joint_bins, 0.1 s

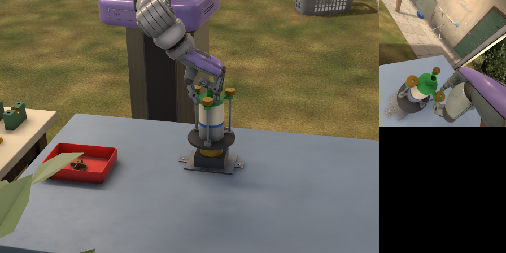R joints -27 90 217 37 -91 -93, 605 408 1001, 1 0 -100, -50 86 -1, 11, tips 15 25 122, 16 70 123, 7 33 72, -8 28 67, -17 31 58. Torso joints 702. Base. Camera 1735 777 1561, -83 -30 -47, -33 94 -2

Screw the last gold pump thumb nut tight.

124 128 143 119 107 95 13 128 128 128 128 128 128 128 128 128 128 128 128 128 128 128 128 128 128 128
